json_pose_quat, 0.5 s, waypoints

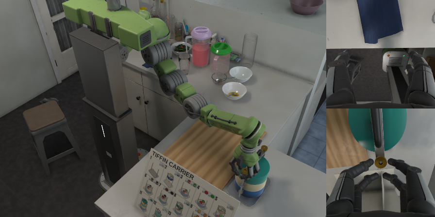R -53 -779 206, 0 1 -100, -6 -100 -1, 31, tips 19 -23 147, 18 24 147, -18 12 143, -18 -12 143. L 459 263 151, 0 0 -100, 0 -100 0, 126, tips 18 74 147, 18 -74 147, -18 -74 147, -18 74 147. Base. Camera -818 -1087 1253, 54 52 -66, 66 -75 -5
{"right": {"position": [-0.053, -0.779, 0.206], "rotation": [0.003, -1.000, 0.031, 0.001], "gripper": 0.031, "thumb": [0.019, -0.023, 0.147], "index": [0.018, 0.024, 0.147], "middle": [-0.018, 0.012, 0.143], "ring": [-0.018, -0.012, 0.143]}, "left": {"position": [0.459, 0.263, 0.151], "rotation": [0.001, -1.000, 0.000, 0.000], "gripper": 0.126, "thumb": [0.018, 0.074, 0.147], "index": [0.018, -0.074, 0.147], "middle": [-0.018, -0.074, 0.147], "ring": [-0.018, 0.074, 0.147]}, "base": [0.000, 0.000, 0.000]}

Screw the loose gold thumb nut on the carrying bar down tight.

{"right": {"position": [-0.045, -0.795, 0.206], "rotation": [0.002, -0.879, -0.477, 0.001], "gripper": 0.030, "index": [0.018, 0.024, 0.146], "middle": [-0.018, 0.023, 0.147], "ring": [-0.018, -0.022, 0.147]}, "base": [0.000, 0.000, -0.001]}
